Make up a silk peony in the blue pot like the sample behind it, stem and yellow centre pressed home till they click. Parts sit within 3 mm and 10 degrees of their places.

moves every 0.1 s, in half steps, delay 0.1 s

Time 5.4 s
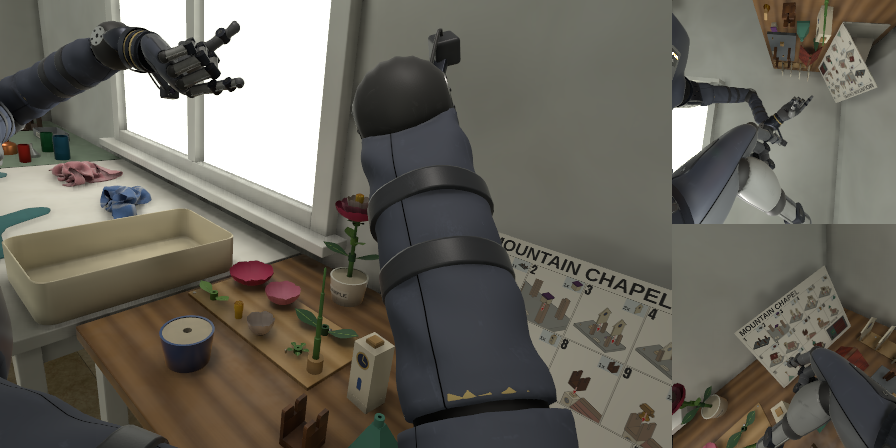C520 R528544374483563576594532494072t515488623i515606624m506544574r490540567l478539560e517553273 L461502420590458492478438575072t515512623i515394624m506456574r490460566l478461560e344540460

L522440543367514503500
L529456554368516507500
L537474563373516511500
L546496565378512515500e554528513
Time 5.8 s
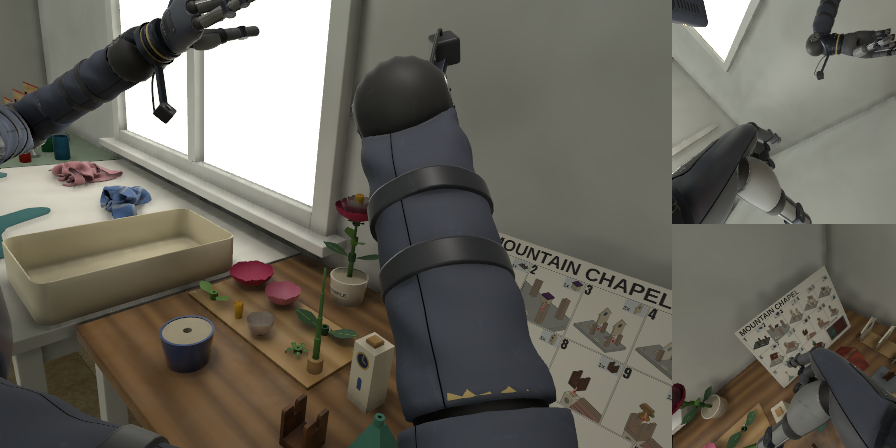C520 R528544374484563576594532494072t515488623i515606624m506544574r490540567l478539560e517553273 L465488428592470524487533593072t515512623i515394624m506456574r490460566l478461560e352546463

L553520558384510520500e560530512
L561542546392510526500e561522510
L562560532400508532500e563514507
L560574512409506537500e559506506
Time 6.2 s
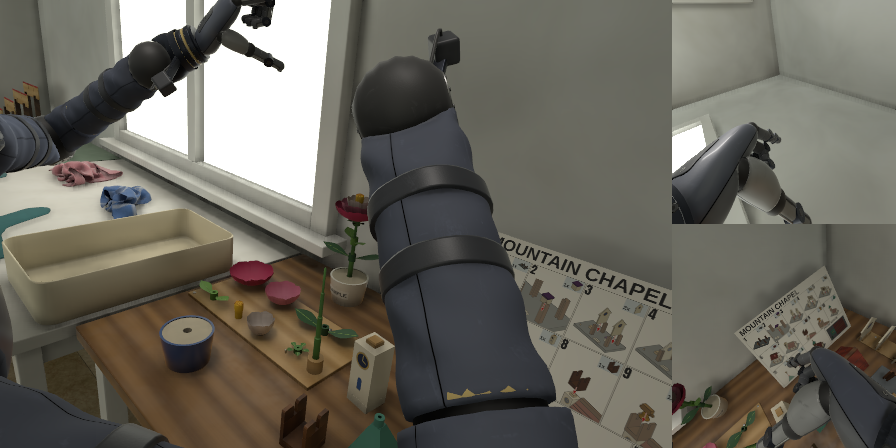C520 R528544374484563576594532494072t515488623i515606624m506544574r490540567l478539560e517553273 L476490442596508526484593532072t515512623i515394624m506456574r490460566l478461560e365551466

L555584493418504542500e556504507
L546588478427504546500e559502503
L536590462436504548500e554496503
L523586452446504549500e550496502
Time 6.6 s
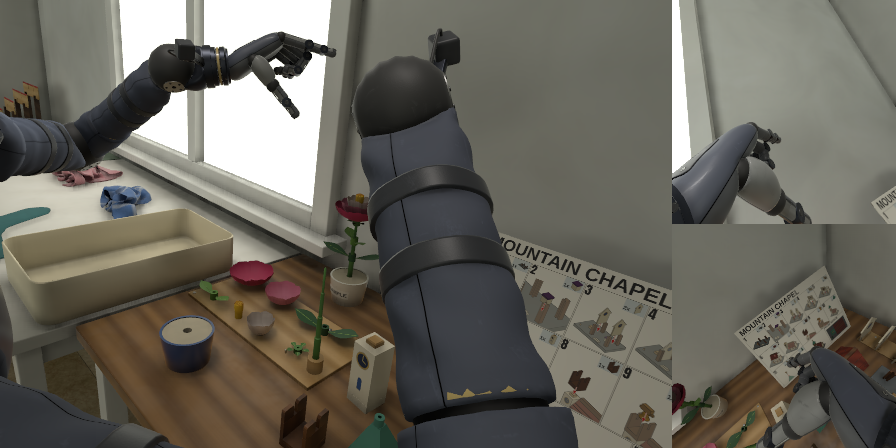C520 R528544374484563576594532494072t515488623i515606624m506544574r490540567l478539560e517553273 L490511441587550499453580464072t515512623i515394624m506456574r490460566l478461560e378552467

L513580449456504549500e550492499
L504572447462504547500e545488498
L494564447471504543500e538486497
L488556452477504541500
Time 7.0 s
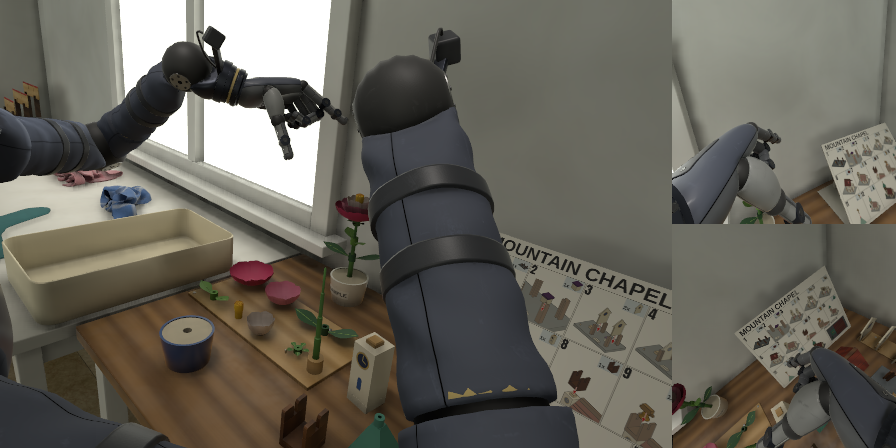C520 R528544374484563576594532494072t515488623i515606624m506544574r490540567l478539560e517553273 L492531429563573473429541442072t515512623i515394624m506456574r490460566l478461560e388551467

L485544458483504537500
L485536465488502531500
L486528473490502525500
L486520479495502519500e513490500
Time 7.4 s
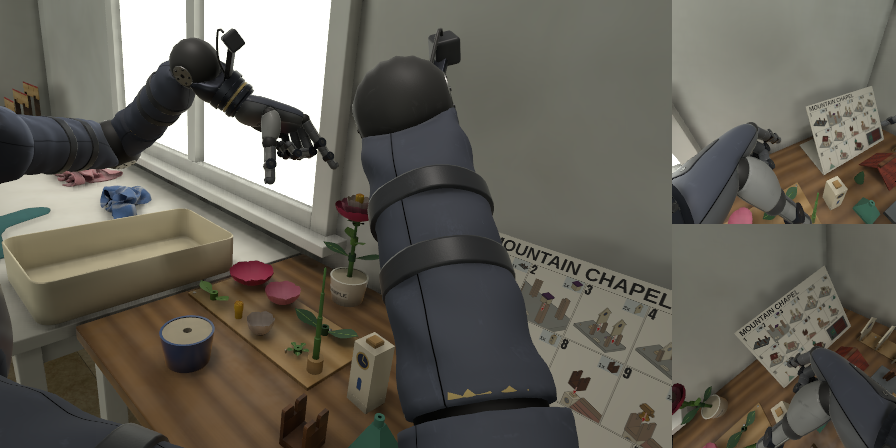C520 R528544374483563576594532494072t515488623i515606624m506544574r490540567l478539560e517553273 L489542419541582461421511440072t515512623i515394624m506456574r490460566l478461560e396549466

L490512487497502513500e507488501
L495506493
L498502496499500502500
hold
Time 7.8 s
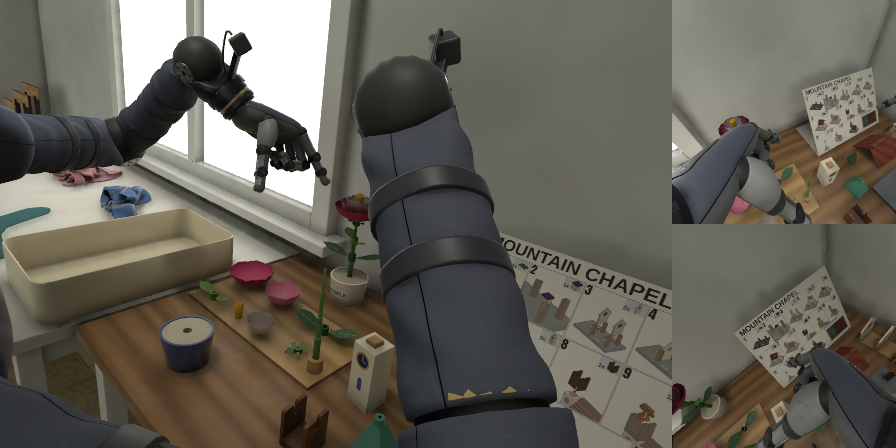C520 R528544374483563576594532494072t515488623i515606624m506544574r490540567l478539560e517553273 L486545416532585457419501441072t515512623i515394624m506456574r490460566l478461560e397548466

L500500500
hold
L502506501500502500500t500495501i500505501
L506524502500506500500t500488502i500511502
L512546502500510500500t500487501i500513501
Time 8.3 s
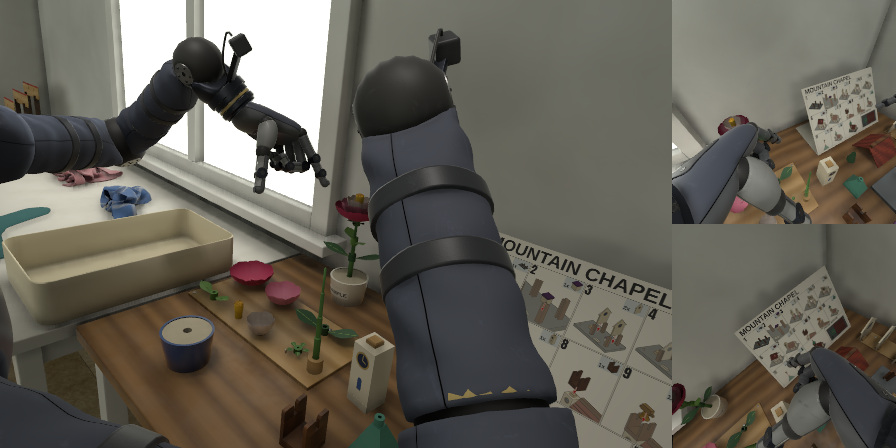C520 R528544374483563576594532494072t515488623i515606624m506544574r490540567l478539560e517553273 L486546415531585457419500441070t515511623i515396624m506456574r490460566l478461560e397548466

L517572504500514500500t500488500i500513500
L522592508498520499500t500490500i500511500
L525600507498522499500t500489500i500512500
L525602507498522499500t500488500i500512500
